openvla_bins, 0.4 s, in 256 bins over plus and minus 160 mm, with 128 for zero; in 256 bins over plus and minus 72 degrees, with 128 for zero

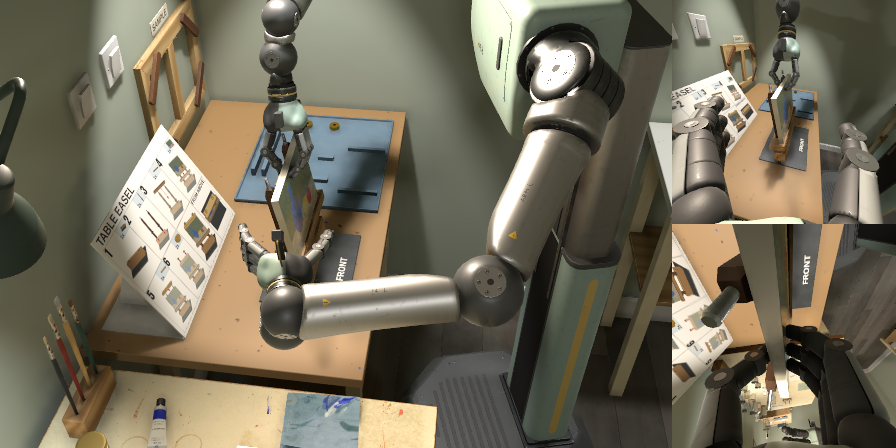R -97 -118 1594, 8 93 35, 98 -1 -19, 10, tips 0 -20 144, 23 9 146, 0 8 146, -23 7 147. L -89 26 1331, -5 -54 84, 100 -5 3, 126, tips 0 76 145, 23 -74 147, 0 -74 147, -23 -74 147. Base. Camera 1249, -3 -75 -66

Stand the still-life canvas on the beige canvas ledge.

129 127 128 128 128 128 23 128 107 136 128 145 136 128 141 134 128 142 135 128 128 128 128 128 128 255 128 128 128 128 128 128 128 128 128 128 128 128 128 128 128
